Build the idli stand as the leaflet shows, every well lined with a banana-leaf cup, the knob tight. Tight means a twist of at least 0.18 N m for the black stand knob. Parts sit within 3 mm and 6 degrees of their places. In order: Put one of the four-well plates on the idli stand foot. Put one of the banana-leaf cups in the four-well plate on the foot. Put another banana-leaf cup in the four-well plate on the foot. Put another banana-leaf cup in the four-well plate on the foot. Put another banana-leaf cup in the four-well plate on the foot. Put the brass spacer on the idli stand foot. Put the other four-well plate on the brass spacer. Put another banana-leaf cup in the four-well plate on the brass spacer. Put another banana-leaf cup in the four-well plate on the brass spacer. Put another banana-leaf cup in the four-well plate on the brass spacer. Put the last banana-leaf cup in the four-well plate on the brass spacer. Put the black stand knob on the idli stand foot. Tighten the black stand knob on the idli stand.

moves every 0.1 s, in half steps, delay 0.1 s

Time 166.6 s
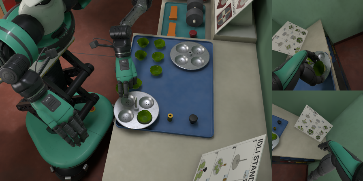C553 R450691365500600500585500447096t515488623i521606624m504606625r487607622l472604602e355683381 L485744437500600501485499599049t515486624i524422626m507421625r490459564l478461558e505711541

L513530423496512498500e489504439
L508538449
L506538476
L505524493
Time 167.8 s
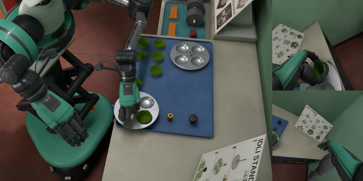C553 R450691365500600500585500447096t515488623i521606624m504606625r487607622l472604602e355684381 L488756419500600500493500600049t515486624i524422626m507421625r490459564l478461558e501715527

L500508500500500500500t500499500
L500504500t500501500i500499500m500499500
Lt500502500i500498500m500498500
Lt500503500i500497500m500497500
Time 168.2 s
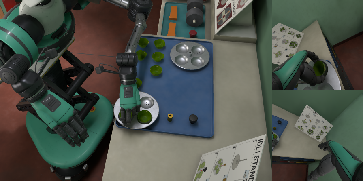C553 R450691365500600500585500447096t515488623i521606624m504606625r487607622l472604602e355684381 L488758419500600500493500600049t515486624i524422626m507421625r490459564l478461558e501716527

Lt500504500i500495500m500497500
Lt500505500i500494500m500495500r500500501l500500501
Lr500500502
hold
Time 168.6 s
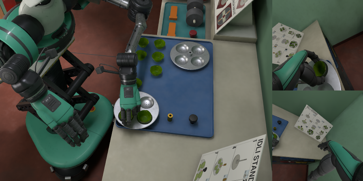C553 R450691365500600500585500447096t515488623i521606624m504606625r487607622l472604602e355684381 L488758419500600500493500600060t515491624i524415626m507416625r490459564l478461559e501716527

L500496500
L500482500
L499464502500498500500t500501500m500499500
L499446502500486500500
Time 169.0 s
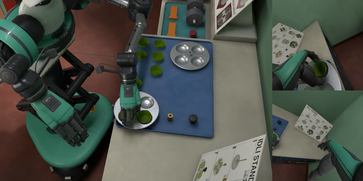C553 R450691365500600500585500447096t515488623i521606624m504606625r487607622l472604602e355684381 L488756419500600500493500600062t515492624i524414626m507415625r490459566l478461559e501715527

L500436506500474500500
L502430516500468500500
L505432530502466501500e509460510
L510442548502464501500
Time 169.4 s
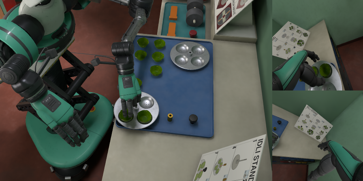C553 R450691365500600500585500447096t515488623i521606624m504606625r487607622l472604602e355683381 L488743421500600499477501597064t515493624i524414626m507414625r490459566l478461559e502710526

L513456562501464498500
L515476573501466498500
L515488578502466501500
L515498578502464501500
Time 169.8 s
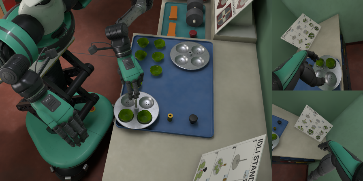C553 R450691365500600500585500447096t515488623i521606624m504606625r487607622l472604602e355684381 L491733436500600499449501586064t515493624i524414626m507414625r490459566l478461559e505705538

L515504578502464501500
L515512578502464501500e501500555
L515524573502464501500e500502552
L515544563502466501500
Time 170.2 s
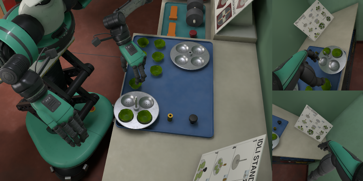C553 R450691365500600500585500447096t515488623i521606624m504606625r487607622l472604602e355684381 L494734450500600499430501571064t515493624i524414626m507414625r490459566l478461559e506705547

L510560550504468502500
L507572531502480501500
L502578516
L500566506
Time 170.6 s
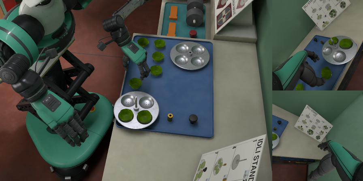C553 R450691365500600500585500447096t515488623i521606624m504606625r487607622l472604602e355684381 L497746461500600499416500554064t515493624i524414626m507414625r490459566l478461559e505710555

L499546502
L500524500
hold
hold
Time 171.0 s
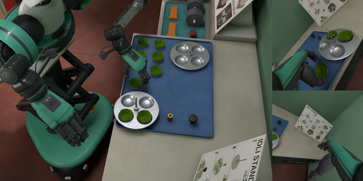C553 R450691365500600500585500447096t515488623i521606624m504606625r487607622l472604602e355684381 L497757462500600500416500554064t515493624i524414626m507414625r490459566l478461559e503715557

L500502500
L500512504e498496504
L501522507
L500524504
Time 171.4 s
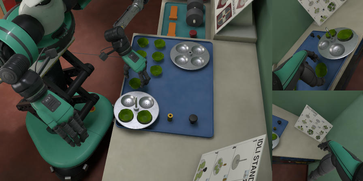C553 R450691365500600500585500447096t515488623i521606624m504606625r487607622l472604602e355683381 L497759462500600500416500554064t515493624i524414626m507414625r490459566l478461559e503715557

L499522502t500497500i500502500m500503500
L500512500t500495500i500507500m500505500
L500506500t500495500i500504500m500505500
Lt500495500i500505500m500505500
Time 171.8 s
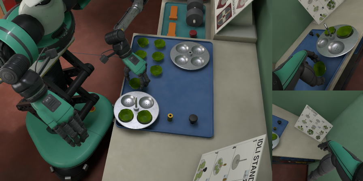C553 R450691365500600500585500447096t515488623i521606624m504606625r487607622l472604602e355683381 L497762463500600500416500554056t515489624i524419626m507417625r490459566l478461559e502716558

Lt500496500i500504500m500505500
Lt500496500
Lt500499500i499500500m499500500
L500496500m500499500r500500499l501500499
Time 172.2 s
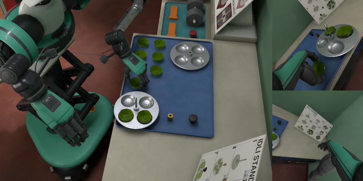C553 R450691365500600500585500447096t515488623i521606624m504606625r487607622l472604602e355683381 L497763463500600500416500554049t515486624i524423626m507422625r490459566l478461559e502716558

L500482500t500498500i500501500m500501500
L500468496
L495456485500494500500
L491452475502484501500r500500499
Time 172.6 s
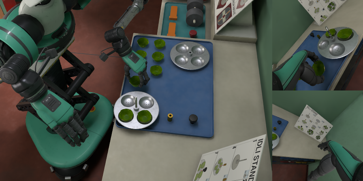C553 R450691365500600500585500447096t515488623i521606624m504606625r487607622l472604602e355683381 L496757461500600499415500553049t515486625i524423626m506421625r490459565l479461558e503715556

L488458462502476501500
L485470453500470500500
L484484446501466498500e497494403
L483494443501466498500e492482404
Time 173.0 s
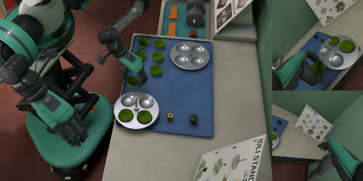C553 R450691365500600500585500447096t515488623i521606624m504606625r487607622l472604602e355683381 L494750452500600500406500533049t515486625i524423626m506421625r490459564l479461558e504713538

L481500442500466500500e488468408
L482504445500468500500e485460416
L486512455501476498500e485466433
L490516468500484500500e487476453
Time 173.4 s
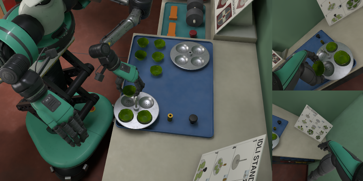C553 R450691365500600500585500447096t515488623i521606624m504606625r487607622l472604602e355683381 L490751441500600500401500512049t515486625i524423626m506421625r490459564l479461558e502708523

L496510483500492500500e492486477
L500502496
hold
hold
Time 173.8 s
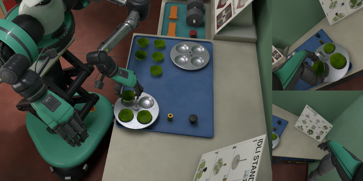C553 R450691365500600500585500447096t515488623i521606624m504606625r487607622l472604602e355683381 L489753438500600500400500507049t515486625i524423626m506421625r490459564l479461558e500704517

L498512499e500498500
L499522497e499496497
L498522499e501494498
L500516500t500499500e501492498
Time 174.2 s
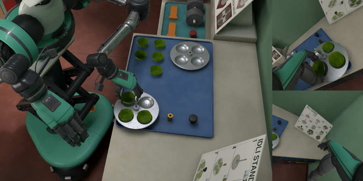C553 R450691365500600500585500447096t515488623i521606624m504606625r487607622l472604602e355684381 L489756437500600500400500507049t515486625i524423626m506421625r490459564l479461558e500704516

L500508500e500494500
L500502500t500501500i500499500m500499500
L499502502t500502500i500498500m500498500
Lt500502500i500497500m500497500
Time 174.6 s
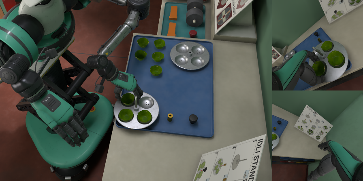C553 R450691365500600500585500447096t515488623i521606624m504606625r487607622l472604602e355683381 L489758437500600500400500507051t515487625i524422626m506420625r490459564l479461558e500703516

Lt500503500i500496500m500497500
Lt500505500i500493500m500495500r500500501l500500501
hold
Lr500500501
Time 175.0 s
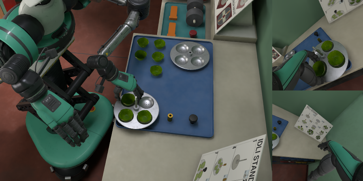C553 R450691365500600500585500447096t515488623i521606624m504606625r487607622l472604602e355683381 L489758437500600500400500507061t515491625i524415626m506415625r491459565l479461559e500703516

L500496500r500500501
L500482500
L501470503t500501500m500499500
L513470521500512500500
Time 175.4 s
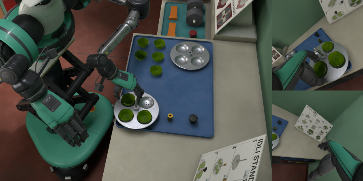C553 R450691365500600500585500447096t515488623i521606624m504606625r487607622l472604602e355683381 L489754438500600500400500507063t515492625i524414626m506415625r491459566l479461559e500702517

L525476539500526500500
L535486551499532502500
L539494557499534502500e523486596
L539498557500534500500e516486602
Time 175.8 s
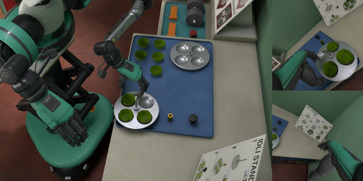C553 R450691365500600500585500447096t515488623i521606624m504606625r487607622l472604602e355684381 L496751448500600500404500529064t515493625i524414626m506414625r491459566l479461559e505699534

L539498557500534500500e507492603
L539498557500534500500e500496604
L539500557500534500500e492500603
L540498556500534500500e484500600
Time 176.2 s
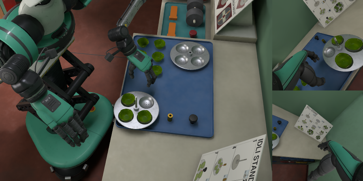C553 R450691365500600500585500447096t515488623i521606624m504606625r487607622l472604602e355684380 L505751460500600500415500553064t515493625i524414626m506414625r491459566l479461559e505698556

L540498556499532502500e479498597
L539502557499532502500e472500592
L539504557500534500500e468500588
L540506556498534499500
